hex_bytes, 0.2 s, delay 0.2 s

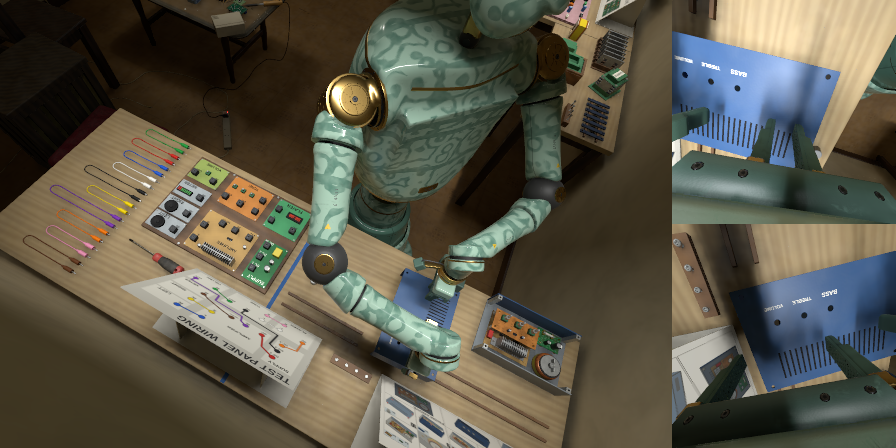R 294 934 118, 6 99 12, 41 -14 90, 110. L 358 938 269, -6 99 -11, 41 12 90, 25. Base. Camera 1034, 9 89 44, 100 -10 0

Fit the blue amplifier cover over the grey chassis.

81380089A80E81D7E70008058057F680080080068D8008017FD
